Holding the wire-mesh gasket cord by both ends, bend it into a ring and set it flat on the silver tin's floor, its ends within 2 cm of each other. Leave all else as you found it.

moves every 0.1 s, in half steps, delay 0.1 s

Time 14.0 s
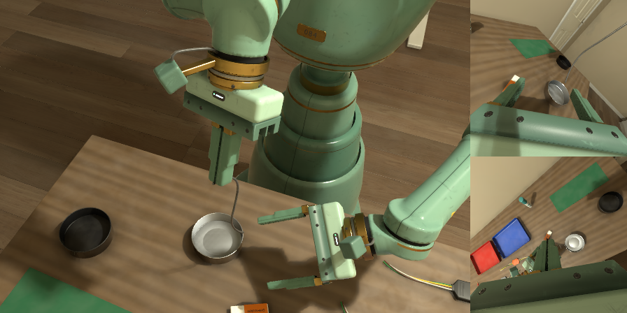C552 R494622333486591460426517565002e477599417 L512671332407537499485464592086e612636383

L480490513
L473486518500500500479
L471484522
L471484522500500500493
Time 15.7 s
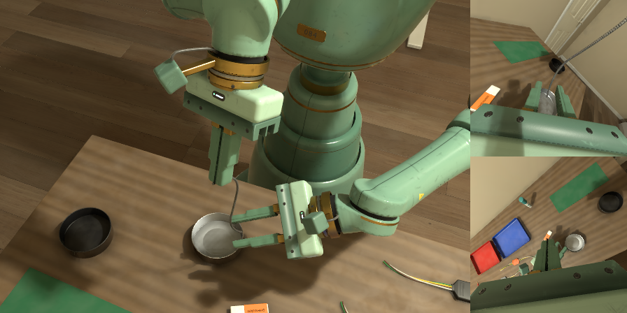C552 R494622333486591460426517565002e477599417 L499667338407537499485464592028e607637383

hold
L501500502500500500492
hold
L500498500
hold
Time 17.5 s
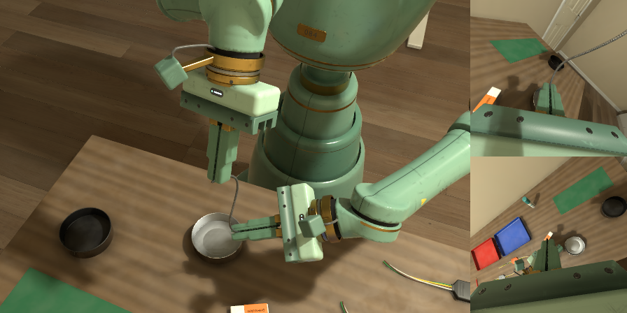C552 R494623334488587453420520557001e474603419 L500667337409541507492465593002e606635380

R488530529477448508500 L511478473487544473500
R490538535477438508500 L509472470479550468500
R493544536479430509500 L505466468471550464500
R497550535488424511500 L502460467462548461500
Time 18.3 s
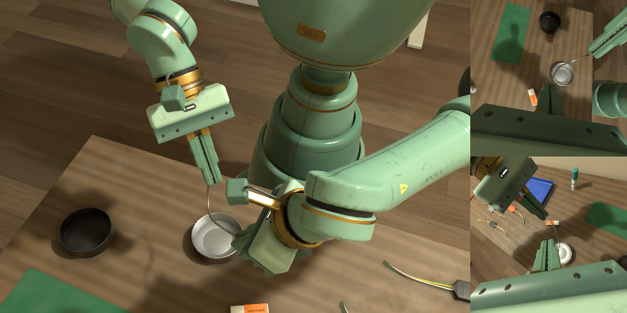C552 R492643347533580449409511459002e452617442 L501651326456587521545501589002e584606358

R499544496525450517500 L499464506443514483500
R497536492525460517500 L499472510450510493500
R494524492518472517500 L501482512460506501500
R494514494511484517500 L499490513470502506500
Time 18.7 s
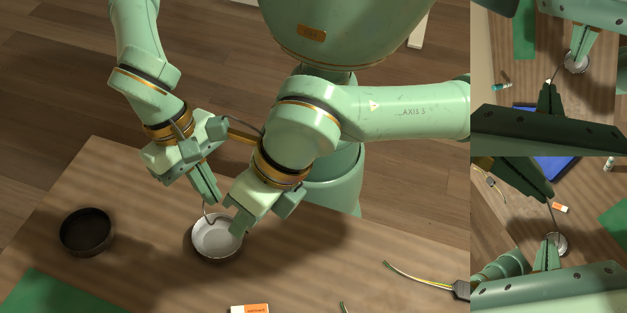C552 R491652345537590478428513431002e459609430 L501644327466593487555531577002e587602356

R493504497502494513500 L499498510477500513500
R492498498495500511500 L500506507478502517500
R490494499489502509500 L499510506473504518500
R491490501487502506500 L500512507465506516500
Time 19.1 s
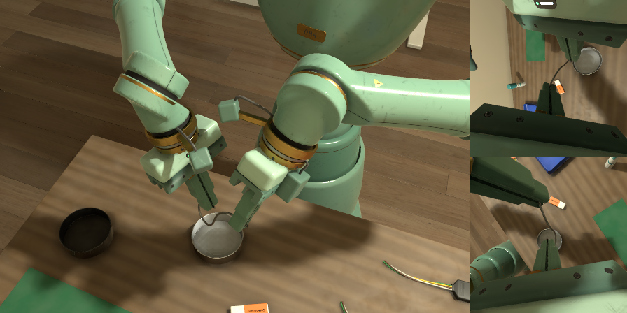C552 R489653344529594480430506429002e462606426 L501645328458585469552551568002e594606357

R489488502488504503500 L500514507458508516500e533556531
R489486502487504502500 L498514508452510515500e529574548
R494484502484504498500 L497514509446512512500e523580559
R496482501482504495500 L495514511442512510500e519580569
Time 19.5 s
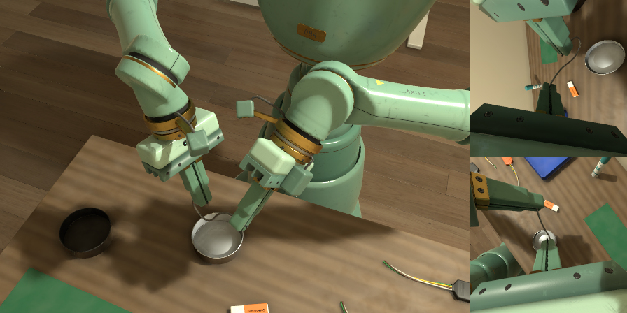C552 R487650344526592470428497430002e457608431 L500648330446566447550575543002e601618363

R496482501483502492500 L494516509440514504500e514572572
R498482501483502492500 L492516510440516499500e513554559
R503484501484502491500 L490516514439516495500e510530537
R506486501487500487500 L485516517440518489500e504514517
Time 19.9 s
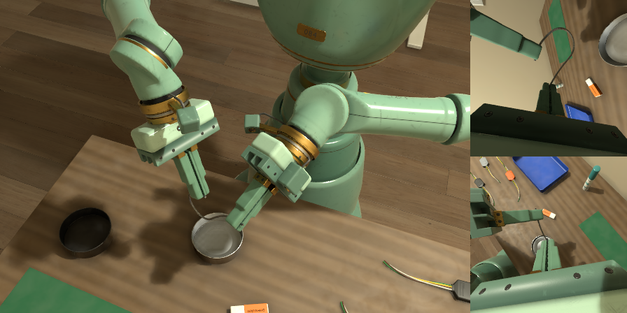C552 R487647345530585457427492433002e453612437 L499651332438537431551586500002e604632377

R506490501488498486500 L484514516444520484500e501502504
R508492502488498486500 L484512516448520479500e497496495
R508494504491496487500 L483508514453520473500
R508494504492496488500 L483508514460520472500
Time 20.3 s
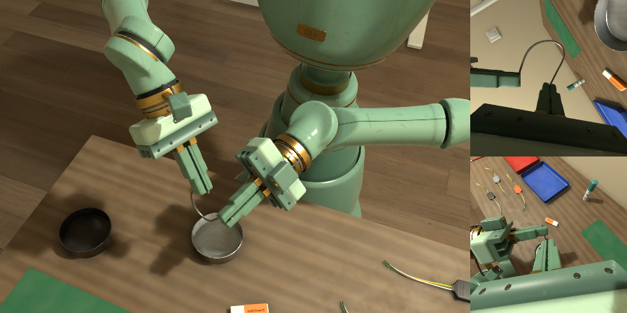C552 R488645345538578450427493432002e451615441 L495655336431517430559569458002e605634379

R509498506496496491500 L482506512466518470500
R507500507498496494500 L484504513470516469500
R506502508501496497500 L486504512475516469500e493474471
R505504511503496501500 L488504511480514470500e492472469
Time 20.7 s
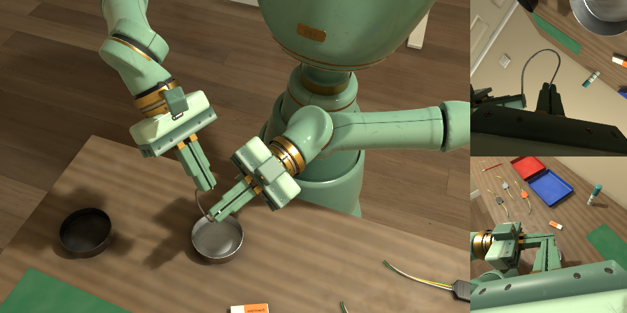C552 R490644346545574450428496430002e451617443 L491656339425516436564540435002e603630375

R504504509504496507500 L489504509485512474500e492474474
R501504509508496512500 L492504513489512476500
R498502508513498523500 L494508516493514476500
R497502507518498534500 L495512518501514476500
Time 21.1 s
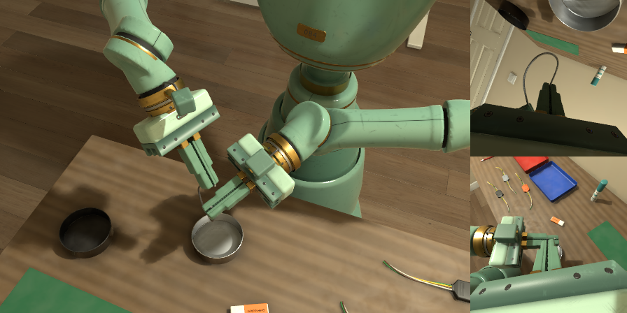C552 R490645348543578454431495428002e451616443 L489657341423523440564521426002e601625369

R499502506524492544500 L497516521513514472500
R497500502528486553500 L499520527521516467500
R493500500530474557500 L499522532527518468500
R492502498532464556500 L502522535532520469500e476434461
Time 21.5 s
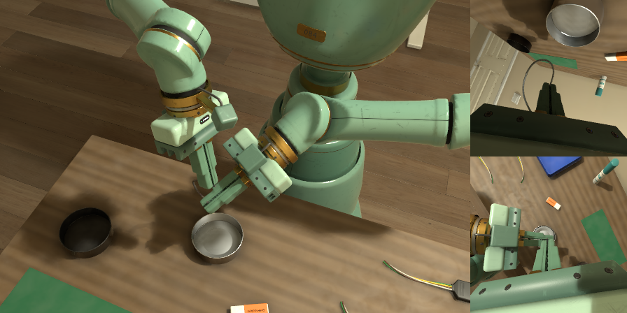C552 R489646349512596473441485421002e454606432 L488661346425547454558514420002e599617363

R493506497530456549500 L503520534532518472500e475430462
R495508496530450542500 L504516531529516476500
R496512498528450534500 L503514527523512484500
R499514498523456528500 L503510519516508492500
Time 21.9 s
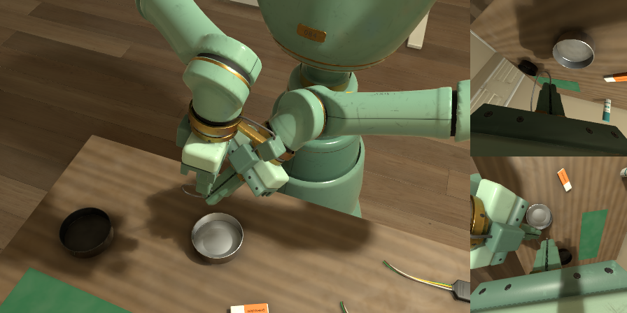C552 R488648348483598496477492403002e469596419 L488665353431568476551522416002e594604356

R500516500518466519500 L507510510504504495500
R498516501512478511500 L511512502497504495500
R495522503506488501500 L516512494491504494500
R494528506501496490500 L521512491488504489500
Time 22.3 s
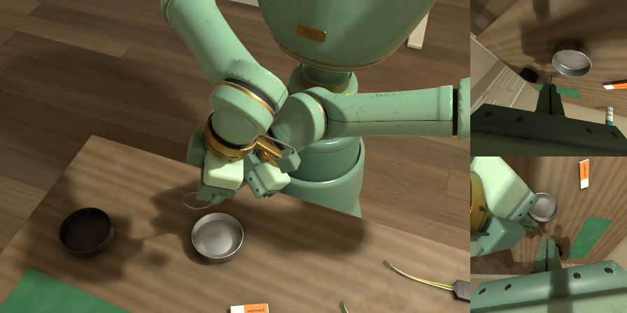C552 R487652348471596503500503400002e480594415 L490668355433572480548521415002e593602355

R494530506498502479500 L524510489486506486500
R497532507496508472500 L523508487486508483500
R500534507496512469500 L522506486487508480500
R503534505497514466500 L517504486488508482500
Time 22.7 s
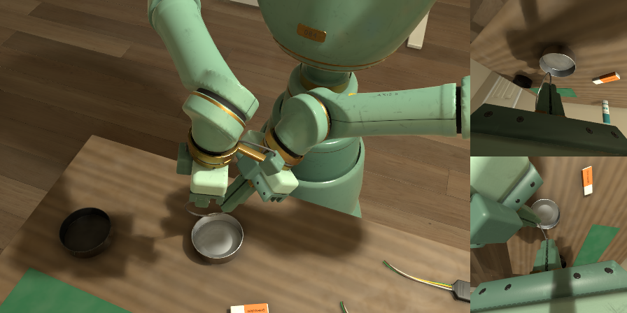C552 R486659349487599502497501400002e475599417 L495670352440576475545507411002e593599354

R506530506496514469500 L514504488491508482500
R508524504498512472500 L509502492493508486500e482474495
R507518503498510479500 L506500494495506489500
R507512503498508487500 L504500495497504492500
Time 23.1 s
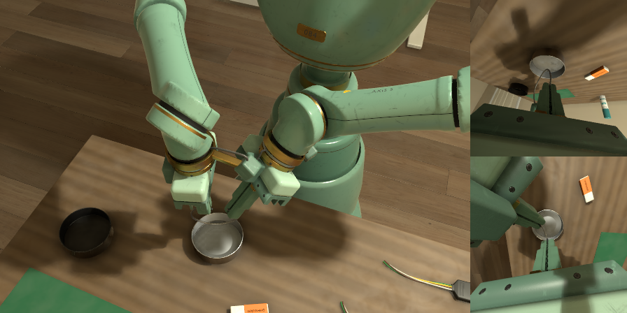C552 R487665350510600500488502401002e471603421 L498671349448581473540495408002e590594352

R503504501500504493500
hold
hold
L501500502
